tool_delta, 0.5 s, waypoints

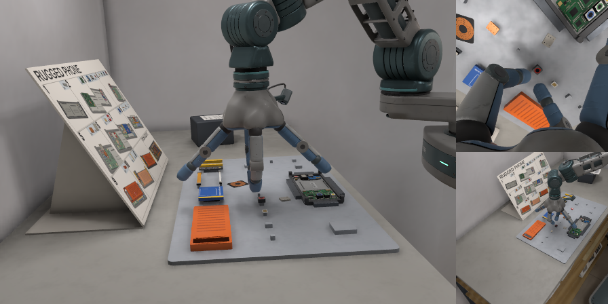R 37 231 722, 0 100 1, 3 1 -100, 13, tips 0 -15 158, 124 0 138, 0 16 158, -124 0 138. Camera 286, -1 24 97, 100 4 0

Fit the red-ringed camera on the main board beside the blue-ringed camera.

R500500501500500500497t500502499i500500500m500498499r500500500
